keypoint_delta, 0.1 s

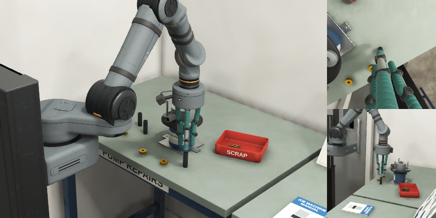R 89 824 1544, 0 100 0, 83 0 -56, 28. Base. Camera 912, 1 42 91, 100 -2 0

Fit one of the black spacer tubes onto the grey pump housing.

R500516499 B500500500
